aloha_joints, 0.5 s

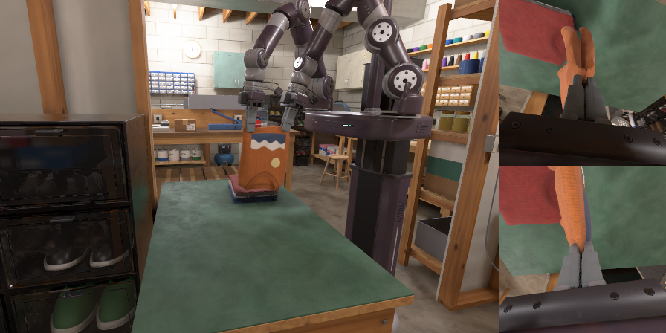R joints -17 37 -8 111 -4 36 29, 464 -72 1093, 8 -1 -100, 15 99 0, 7. L joints -48 29 -13 138 137 -17 -100, 333 -48 1092, 30 -4 -95, 14 99 1, 6. Torso joints 827. Base. Camera 905 745 1178, -46 -86 -23, -88 47 2
[-0.842, 0.511, -0.235, 2.403, 2.392, -0.303, -1.741, 0.07, -0.304, 0.644, -0.142, 1.935, -0.066, 0.632, 0.503, 0.07, 0.827, 0.000, 0.000, 0.000]

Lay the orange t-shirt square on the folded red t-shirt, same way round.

[-0.725, 0.542, -0.210, 2.405, 2.306, -0.197, -1.854, 0.06, -0.301, 0.718, -0.138, 1.859, -0.085, 0.625, 0.614, 0.00, 0.827, 0.000, 0.000, 0.000]
